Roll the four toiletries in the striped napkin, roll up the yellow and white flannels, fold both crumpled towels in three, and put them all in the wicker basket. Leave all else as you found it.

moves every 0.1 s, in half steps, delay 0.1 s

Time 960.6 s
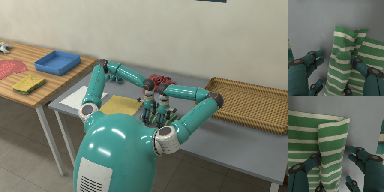C534 R503782587495600492447490416061t500461646i512538647m488539646e569719550 L483782601495600492553509584064t500541646i512461647m488460647e420699632

R494500494m500501500 L497500495
Rt500498500 L498500496
R499500498 L499500498
hold
hold
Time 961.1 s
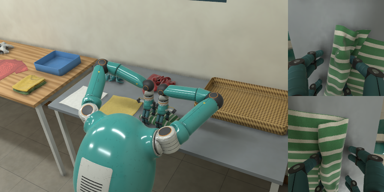C534 R503782586495599491447490416062t500460646i512539647m488539646e569719550 L483782601495600492553509584063t500541646i512461647m488460647e419699632

hold
hold
hold
hold
hold
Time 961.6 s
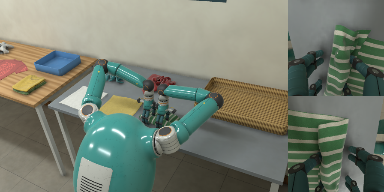C534 R503782586495599491447490416062t500460646i512539647m488539646e569719550 L483782601495600492553509584063t500541646i512461647m488460647e419699632

hold
hold
hold
hold
R501498502502500499500 L501498502
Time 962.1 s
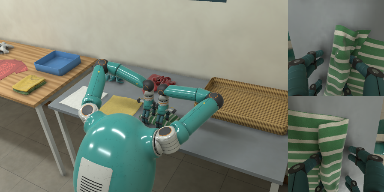C534 R503782586495599491447490416062t500460646i512539647m488539646e569719550 L483782601495600492553509584063t500541646i512461647m488460647e419699632

R502496504t500499500i500501500m500501500 L502494504t500501500
R504490507504500498500 L504490507502500499500
R505486509504500498500 L506486506
R503476505505500497500 L505478504504500498500
R502468504505500497500 L505468504505500497500
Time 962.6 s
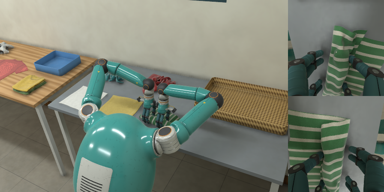C534 R504780588496600493447492416063t500459646i512540647m488539646e569717550 L483779602496600493553508584064t500541646i512461647m488460647e419698631

R501464502505500497500 L502464504505500497500
R505466504505502497500 L503464505505500497500
R513474511504504498500t500504500i500497500m500497500 L511474517504504498500t500496500i500503500m500503500
R524484519502508499500t500503500 L519484531502508499500t500497500
R532494526502510499500i500498500m500498500e504494491 L525496539502510499500i500502500m500502500
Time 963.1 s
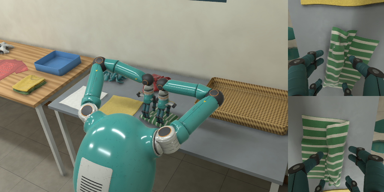C534 R506772590498600498445497417061t500460646i512539647m488539646e569714548 L485771605498600497555503583062t500540646i512461647m488461647e418695630

R536500528500510500500t500504500i500496500m500496500e506496490 L528500544502510499500t500496499i500504499m500504499
R536500528500510500500t500501500i500499500m500499500 L529502546500512500500t500499500i500501500m500501500
R536502528500512500500t500504500i500497500m500497500 L529502546500512500500t500496500i500503500m500503500
R537502530501512497500t500503500i500497500m500497500 L529502546502510499500i500503500m500503500e518508499
R536504528501510497500t500505500i500495500m500495500 L527504542502510499500t500495500i500505500m500505500
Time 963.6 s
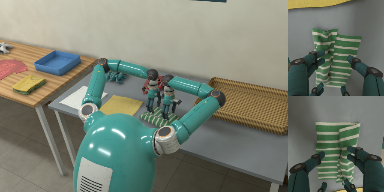C534 R515771598498600498437498423054t500464646i512536647m488535646e571714546 L493771617498600498563503577054t500536645i512465647m488465647e422698631

R528508521502508499500t500505500i500495500m500495500 L522510532502508499500t500495500i500505500m500505500
R518516513t500501500i500499500m500499500 L515516519500506500500t500498500i500501500m500501500
R507520505500502500500t500505499i500497499m500497500 L507520508t500495499i500504499m500504499
R501520502t500501500i500498500 L501520502t500498500i500502500m500501500
R498516501t500504500i500497500 L500516500t500496499i500504499m500504499
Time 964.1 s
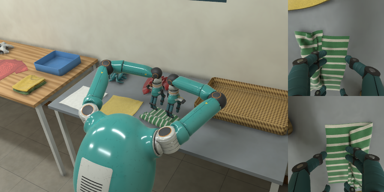C534 R521775602499600499433498426044t500470645i512531646m488531646e571717546 L497774623498600498568503574043t500530645i512470646m488470646e425702632

R500512500t500504499i500496499m500497499 L500512500t500499500i500501500m500501500
Rt500499500i500499500m500499500 Lt500501500
R500502500t500498500
hold
hold
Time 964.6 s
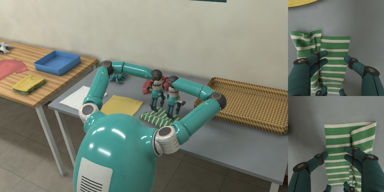C534 R521777602499600499433498426041t500470645i512529646m488529646e571718546 L497777623498600498567503574041t500530645i512472646m488471646e425702632

R500502500 L501502502
R500506500 L501506502
R500512500 L501512502502500499500
R501514502 L501514502
R501514502 L502514504
R500514500 L500514504
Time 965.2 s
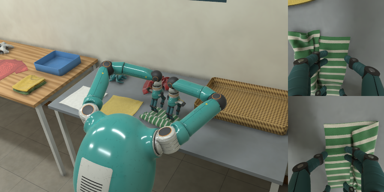C534 R521780602499600499433499426041t500470645i512529646m488529646e572719546 L498779623499600499567502574041t500530645i512472646m488471646e426704632

R498514501 L500514504
R498514501 L501514502
R501512502 L501512502
R501508502 L501508502
R500504500e502496499
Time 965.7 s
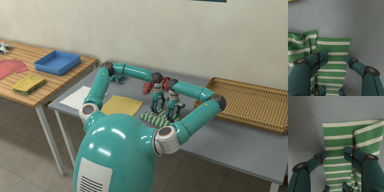C534 R521783602499600499433498426041t500470645i512529646m488529646e572721547 L498782624499600499567502574041t500530645i512472646m488471646e426705633

Re500492496
hold
hold
L500500500
R500502500 L500502500
R500504500 L500504500
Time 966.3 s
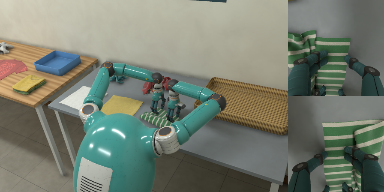C534 R521783602499600499433498426042t500470645i512529646m488529646e572720547 L498783624499600499567502574041t500530645i512472646m488471646e426705633

R500506500 L500506500
R500508500 L500506500
L500508500
R500508500 Li500499501m500500501
L500508500500498500500t500500501
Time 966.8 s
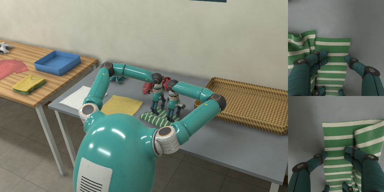C534 R521784602499600499433499426042t500470645i512529646m488529646e572720547 L498783624499600499567502574041t500530645i512472646m488471646e426706633

Rm500501500 Lm500499501
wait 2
Rt500501501i500499501m500499501 Lt500498500i500501500m500501500
Rt500505499i500496499m500496499 L500508500t500495499i500503500m500503500
R500506500t500514497i500489498m500489498 L500506500t500489497i500508498m500508498
Rt500522492i500483495m500483495 Lt500484495i500512497m500512497
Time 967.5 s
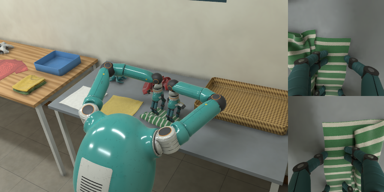C534 R521784602499600499433499426034t500474645i512525646m488525646e572720547 L498783624499600499567502574035t500526645i512474646m488474646e426706633

Rt500519493i500485496m500485496 Lt500486496i500511497m500512497
Rt500513495i500488497m500488497 Lt500489497i500510498m500510498
R500502500t500502502i500496501m500496501 L500502500t500496500i500505500m500505500
R500504500t500483507i500512504m500512504 L500502500t500500502i500502501m500502501
L500504500t500504503i500499502m500499502
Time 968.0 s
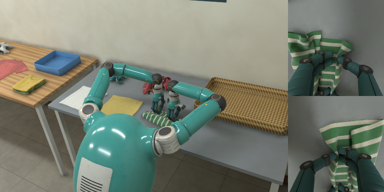C534 R521785602499600499433499426005t500489641i512511643m488511643e572721547 L498784624499600499567502574008t500512642i512486644m488486644e427706633

R500500500i500515504m500515504 L500500500t500502502m500499502
Rt500489503i500512503m500512503 Li500500501m500500501
Rt500492502i500509502m500509502 Lt500500501m500501501
Rt500493502i500507502m500507502 Lt500499500i500502500
R502508499
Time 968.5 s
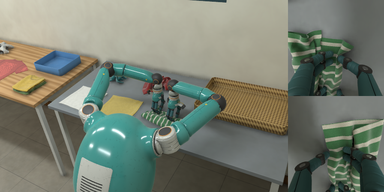C534 R520784602499600499433499426034t500475645i512526647m488526647e572720547 L498783624499600499567501574009t500513643i512486645m488486645e426706633

L501504502
Ri500503501 Lt500501501i500499501
Ri500502501m500502501 Lt500502501m500499501
Ri500501501
Rt500498501m500501500 Lt500503501
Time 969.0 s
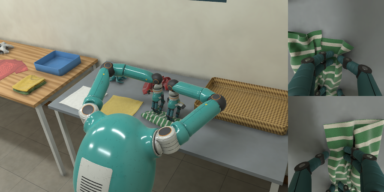C534 R520784602499600499433499426036t500473646i512526647m488526647e572720547 L498783624499600499567501574009t500513644i512487645m488487645e426706633

Ri500501501m500501500 Li500498501m500498501
Ri500500501m500501500
Rm500499500 Lt500502501
Rt500499500i500499500m500498499
Rm500497500
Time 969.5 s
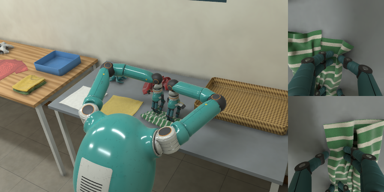C534 R520784602499600499433499426036t500473646i512526647m488526647e572720547 L498783624499600499567501574011t500514644i512487646m488486646e426706633

Ri500499500 Lt500502501
Rt500500501m500499500 Li500498501
Ri500498500
Rt500501501
Rt500501500
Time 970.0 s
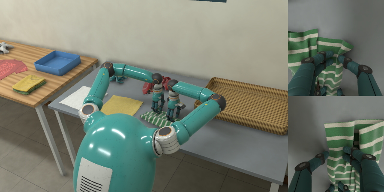C534 R521784602499600499433499426034t500474646i512525647m488524647e572720547 L498783624499600499567501574011t500514644i512486646m488486646e426706633

Ri500498500
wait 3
Ri500499500
Rt500501500
Rt500503500i500498500m500498500
Rt500504499i500497499m500497499 Lt500498500i500501500m500501500
R501506497t500508498i500494499m500494499 Lt500495499i500504499m500504499
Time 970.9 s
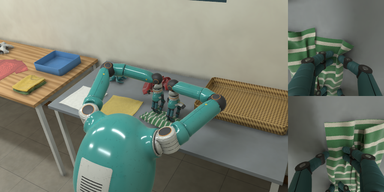C534 R521784602500600499433499426031t500475646i512523647m488523647e572720547 L498783624499600499567501574011t500514644i512486646m488486646e426706633

Rt500515495i500489497m500489497 Lt500489496i500509497m500509497
Rt500522492i500484495m500484495 Lt500484493i500513495m500513495
Rt500518492i500485495m500486495 Lt500488494i500510496m500510496
Rt500508497i500492498m500493498 Lt500495498i500505499m500505499
R500502500t500499502i500499501m500500501 L500502500t500499500i500501500m500502500
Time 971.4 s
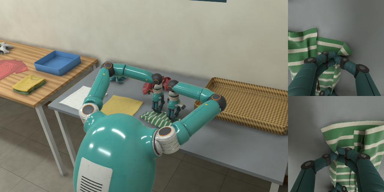C534 R521784602499600499433499426000t500494639i512508642m488508642e572720547 L498784624499600499567502574000t500505641i512494643m488493644e427706633

R500504500t500495504i500502502m500503503 L500504500t500502502i500499501m500500501
R501506502t500495504i500503503m500504503 Lt500502502i500498501m500499501
R501506502t500495503 Lt500503502m500498501
R500508500i500503502 Lt500503502i500497502m500498502
R500508500 Li500498501
R500506500t500496502i500504502m500504502 Lt500502501i500499501m500499501
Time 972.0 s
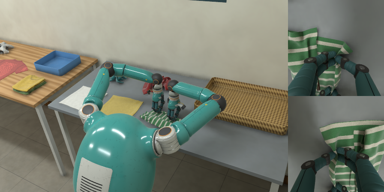C534 R521784602499600499433499426002t500490643i512509644m488510644e572721547 L498784624499600499567501574000t500507643i512492645m488493645e427706633

Rt500493502i500507502m500506502 Lt500502501
Rt500492502i500508502m500507502 Li500499501m500498501
R500506500t500492502i500508502m500507502 L498504501t500503501i500498501
Rt500492502i500508502m500507502 Lt500503502
R500506500t500496502i500504502m500503502
Rt500502500i500499500m500499500 Lt500499500i500501500m500501500
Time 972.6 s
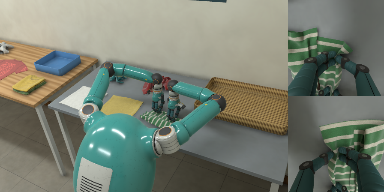C534 R521784602499600499433499426014t500484644i512515645m488515646e572720547 L498784624499600499567501574000t500508643i512492645m488493645e426706633

R502506499t500509497i500493498m500493498 L501506502t500495498i500504499m500504499
R502506499t500516493i500487495m500488495 Lt500494498i500505499
R500504500t500516493i500487495m500487495 Lt500494498i500505499m500505499
Rt500515493i500488495m500488495 Lt500488494i500510496m500510496
R500502500t500510495i500491497m500491497 L498504501t500481489i500515492m500516492
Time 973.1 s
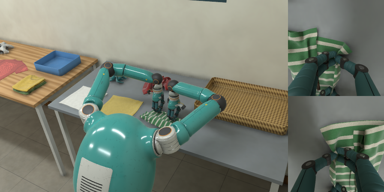C534 R520785602499600499433498426000t500494641i512507643m488507643e572721547 L498784624499600499567501574000t500506643i512494645m488494645e426706633

R502504499t500509497i500492498m500492498 Li500515492
R503506501t500507497i500494498m500494498 Lt500481489
Rt500506498i500495499m500495499 L500504500
Rt500504499i500497499m500496499
Rt500501500i500499500m500499500
Rm500498500 L498506501
R500506500t500507497i500494498m500494498
Rt500511495i500491497m500491497
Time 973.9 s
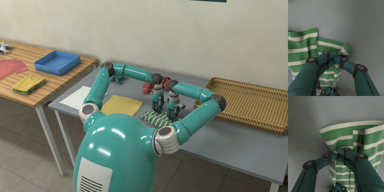C534 R520784602499600499433498426000t500494642i512507644m488507644e572721547 L498784624499600499567501574000t500504643i512495644m488494645e426706633

Rt500516491i500487494m500487494 L501504502
R502504499t500517491i500487494
Ri500487494m500486494
L498506501
R500506500
Rt500517490
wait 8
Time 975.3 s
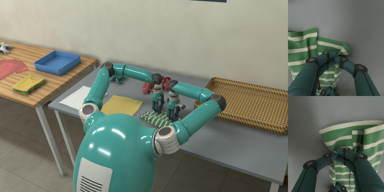C534 R520784602499600499433499426000t500494642i512505643m488506644e572721547 L498784624499600499567501574000t500504643i512495644m488494645e426706633

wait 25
R502502499 L498500501
R499498498501500497500 L497496499502500499500
R498490496503498496500 L497488495504498498500
R497484495504498495500 L496482493504498495500
R497480495504498495500i500487494 L495480491504498495500
R494482494504498495500 L493482492504498495500
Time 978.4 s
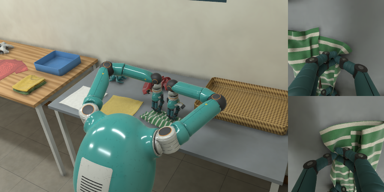C534 R520782601502600501434502425000t500494642i512505643m488506644e572719546 L497781623501600502566498575000t500504643i512495644m488494645e424703633

R493484492507500496500 L493484490504500495500
R493486490507500496500 L492484489506500494500
R491486491506500494500 L492484489506500494500
R490486490506500494500 L490484490507500496500
R490486490504500495500 L490486490505500497500
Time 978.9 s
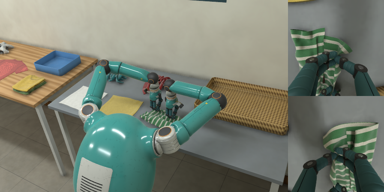C534 R518778599506600507434509425000t500494642i512505644m488506644e571716545 L495776620506600507565491575000t500504643i512495644m488494645e420699632

R492488489504500495500 L490486490504500495500
R491490487506500494500 L489488488506500494500
R491492487506500494500 L488490486506500494500
R491494487504500495500 L487492484506500494500
R490494490504500495500 L487494484506500494500
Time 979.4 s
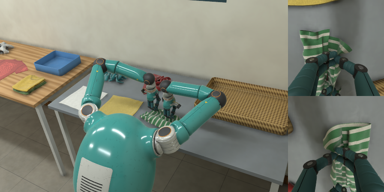C534 R516775596511599512435516426000t500494642i512505644m488506644e571713545 L492773617511599512565484574000t500504643i512495644m488494645e416696631

R489494488506500494500 L487494484504500495500
R489496488506500494500 L487494484504500495500
R489498488506500494500 L487494484506500494500
R489500488506500494500 L487496484507500496500e492486493
R488500486506500494500e493488504 L487498484507500496500e492484493
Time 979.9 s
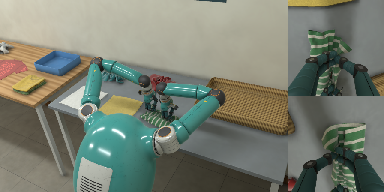C534 R513773593516597518436524427000t500494642i512505644m488506644e569711546 L489771613516597518564476573000t500504643i512495644m488494645e413694630

R490500485506500494500 L487502484506500494500
R489500488506500494500 L487502484506500494500
R489502488506500494500 L484502484506500494500
R489502488506500494500 L484502484506500494500
R489502488506500494500 L487504484506500494500
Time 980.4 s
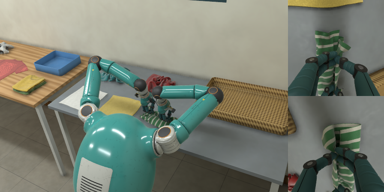C534 R510774590521595524438531429000t500494642i512505644m488506644e567709548 L485772609521595524562469571000t500504643i512495644m488494645e411692629

R491504487506500494500 L487504484506500494500
R490506485506500494500 L487506484506500494500
R489506488506500494500 L487506484506500494500
R489504488506500494500 L488508486506500494500
R493504490506500494500 L489506488506500494500
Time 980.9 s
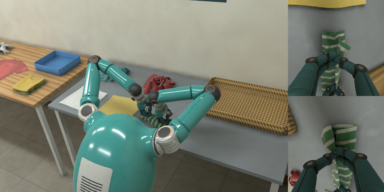C534 R507775586526592529439539431000t500494642i512505644m488506644e564708552 L482773605526592529561461569000t500504643i512495644m488494645e411691629

R493504492 L493506490
R496502497501500497500 L497502495502500499500e505496497
L499502498e503494496
hold
hold
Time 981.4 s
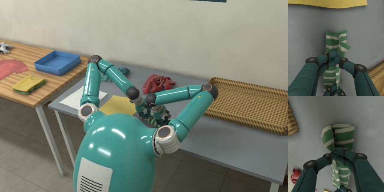C534 R506775585528591531441542431000t500494642i512505644m488506644e562708554 L480774603528591532560458568000t500504643i512495644m488494645e411690629

hold
hold
hold
hold
hold
hold
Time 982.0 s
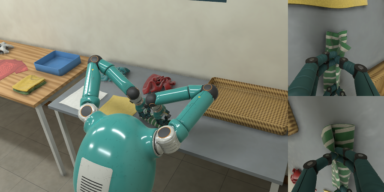C534 R506775585528591531441542431000t500494642i512505644m488506644e562708553 L480774603528591531560458568000t500504643i512495644m488494645e411690629

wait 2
R498500496 L497500499
R497500495502500499500 L496500497502500499500
R493500492 L494500494
R493500490502500499500 L494502489502500499500e504488495
R493500490 L498504488502502499500e517438459
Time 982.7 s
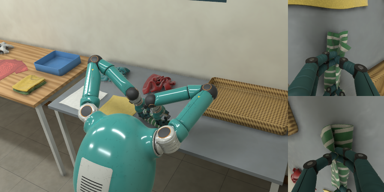C534 R505775584529590532441543432000t500494642i512505644m488506644e561708554 L479774602528590532560457568000t500504643i512495644m488494645e412690628

R493502490502500499500 L496502493e519396422
R493502490 Le513408423
R493500490502500499500 L496496500500498500500e507448451
Le505476477
hold
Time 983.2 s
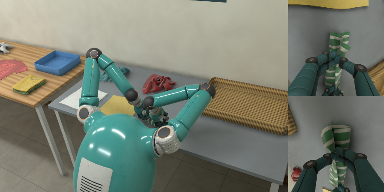C534 R503775582529590534441545433000t500494642i512505644m488506644e560707556 L478774601528590533559456568000t500504643i512495644m488494645e415672613

hold
hold
hold
hold
hold
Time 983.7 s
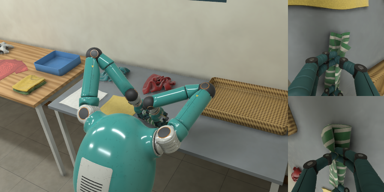C534 R503775582529590534441544432000t500494642i512505644m488506644e560707556 L478774601528590533559457568000t500504643i512495644m488494645e415672613

hold
hold
hold
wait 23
R501500502 L501500502
R503500505 L503500505 B498500500
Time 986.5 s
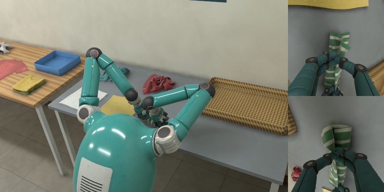C534 R503775582529590534441544432000t500494642i512505644m488506644e560707556 L479774601528590533559457568000t500504643i512495644m488494645e415672613

R505500509 L506500511 B495500500
R506500511 L507500512 B492500500
R508500514 L508500514 B490500500
R512500518 L510500519 B488500500
R514500522 L514500522 B487500500
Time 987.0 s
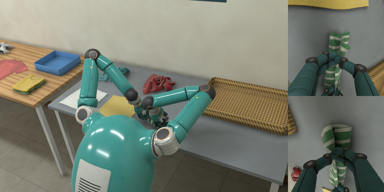C534 R503775582529590533441544432000t500494642i512505644m488506644e559708551 L479774601528590533559457568000t500504643i512495644m488494645e413673611

R513498525 L515500524e498504505 B486500500
R514498526502500499500 L514498526e497504504 B485500500
R514500526 L514498526e497504504 B484500499
R513500525 L514500526e498506505 B485500499
R516498525 L514500526e499506507 B485500500
